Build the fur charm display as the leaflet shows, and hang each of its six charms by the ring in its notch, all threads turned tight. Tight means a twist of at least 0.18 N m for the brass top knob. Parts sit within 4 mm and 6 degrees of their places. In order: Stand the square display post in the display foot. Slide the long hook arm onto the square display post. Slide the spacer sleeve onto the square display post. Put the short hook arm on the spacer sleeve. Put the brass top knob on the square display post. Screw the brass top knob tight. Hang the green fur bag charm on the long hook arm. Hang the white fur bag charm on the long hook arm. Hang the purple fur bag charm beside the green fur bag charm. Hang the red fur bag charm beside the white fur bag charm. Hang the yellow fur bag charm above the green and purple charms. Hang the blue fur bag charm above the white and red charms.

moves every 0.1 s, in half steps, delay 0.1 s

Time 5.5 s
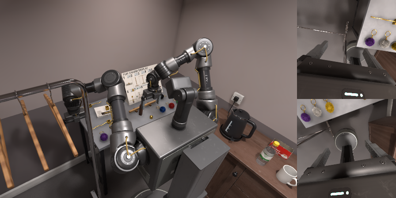C537 R524678468500600500582500557110e583579478 L412711439500600500582500557110e470619438

hold
B500500497
B500500488
B500500476
R504500502 B500500463
L504498505 B500500453
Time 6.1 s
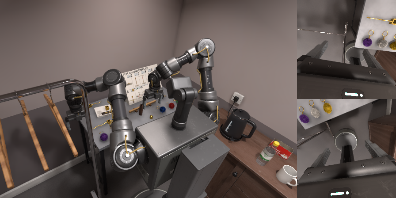C537 R529678470500600500585500552110e588579476 L416711448500600500585500552110e474619443

B500500442
B500500435
B500500427
L502500501 B500500422
R503500499 B500500419
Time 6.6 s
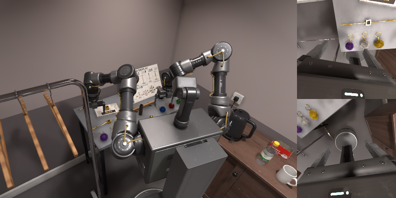C537 R549678474500600500594500533110e606579469 L434711476500600500594500533110e487619457

B500500417
B500500418
B500500420
B500500425
B500500431
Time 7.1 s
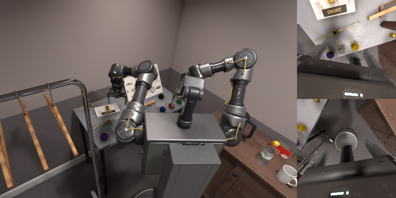C537 R578678472500600500600500504110e631579451 L468711508500600500600500504110e513619474

B500500439
L498500499 B500500448
B500500460
L496500498 B500500471
R496500500 B500500483
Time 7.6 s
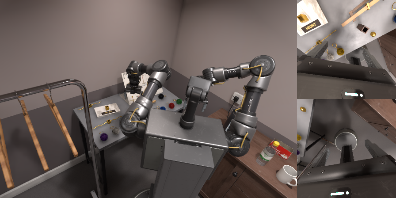C537 R595678466500600500599500485110e644579434 L495711522500600500599500485110e534619481

R495500502 L494500499
hold
hold
hold
hold
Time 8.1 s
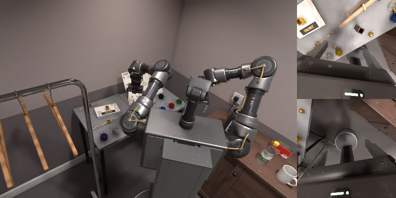C537 R596678466500600500599500483110e646579432 L497711523500600500599500483110e537619482

hold
R500496500 L500496500
R500486500e500488500 L500486500e500488500
R500474500e500474500 L500474500e500474500
R500462500e499460502 L500462500e500462500
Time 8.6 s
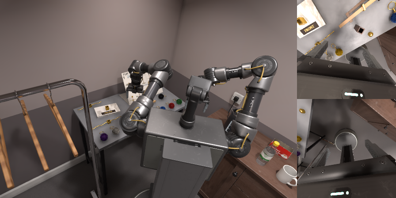C537 R596675466500600500599500483110e646577432 L497708524500600500599500484110e537616481

R499456497e500456500 L501456498e500456500
R499446497e500452496 L498446499e499450497
R500446500e501452494 L500446500e499450497
R500450500e501454498 L500450500e501452498
R500456500e499456502 L501456498e500456500
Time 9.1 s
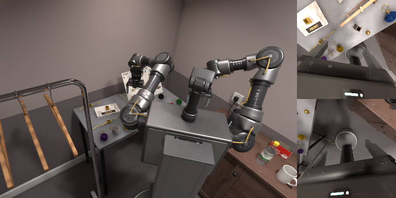C537 R596664466500600500599500483110e646568431 L497697523500600500599500484110e537607481

R500456500e500454500 L500456500e500456500
R500454500e500454500 L500454500e500454500
R500452500e501454498 L500452500e500452500
R500454500e500456500 L498454499e500454500
R500458500e499456502 L500458500e500458500
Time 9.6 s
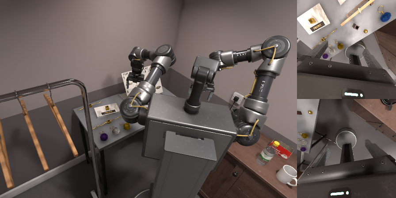C537 R596653466500600500599500483110e646556431 L497685523500600500599500484110e537596481

R500458500e499456502 L500456500e500456500
R500456500e500454500 L500454500e500454500
R500452500e500454500 L500452500e500454500
R501454498e500454500 L501456498e500456500
R499454497e500454500 L501454498e500454500
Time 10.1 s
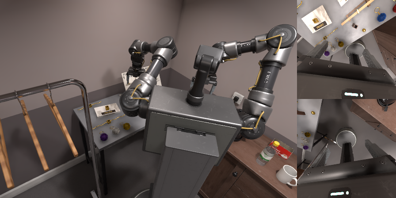C537 R596642466500600500599500483110e646545431 L497674523500600500599500484110e537584481

R500454500e500454500 L500454500e500454500
R500454500e500454500 L500454500e500454500
R500456500e500454500 L500456500e500456500
R500458500e499456502 L500456500e500456500
R500462500e500458504 L500462500e501460503
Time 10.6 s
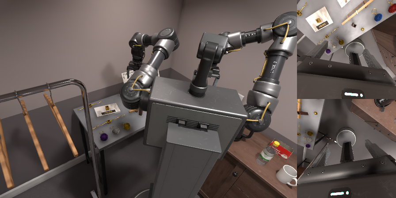C537 R596630466500600500599500483110e646534431 L497663523500600500599500484110e537573481

R500472500e500464509 L500474500e500468504
R501486498 L500486500
R500496500
hold
L500498500
